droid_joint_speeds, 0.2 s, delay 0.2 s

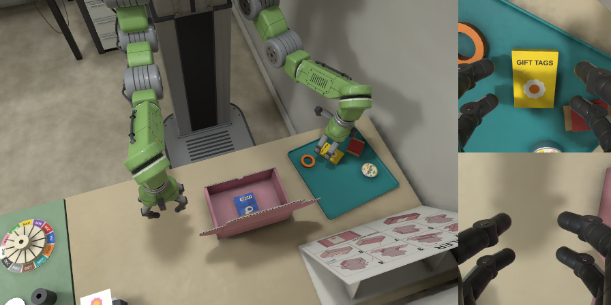R joints 6 4 71 39 117 152 21, 557 -246 919, 0 0 -100, 1 100 0, 40, tips 19 -28 147, 18 28 147, -18 28 147, -18 -27 146. L joints 16 -13 61 63 122 145 49, 474 307 831, -1 0 -100, -54 84 0, 70, tips 18 42 147, 18 -43 147, -18 -43 147, -18 43 147. Torso joints 669. Base. Camera 925 -188 1826, -46 15 -88, 30 95 1

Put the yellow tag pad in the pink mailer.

[0.00, 0.01, -0.01, 0.00, 0.00, 0.00, 0.01, 0.68, 0.000, 0.000, 0.000, 0.000, 0.000, 0.000, 0.000, 0.000, 0.000, 0.000, 0.000, 0.000, 0.00, 0.07, -0.18, 0.02, 0.13, -0.18, 0.13, 0.49, 0.000, 0.003, 0.000, 0.000, 0.004, 0.000, 0.000, 0.000, 0.000, 0.000, 0.000, 0.000, 0.000, 0.000, 0.000, 0.00]
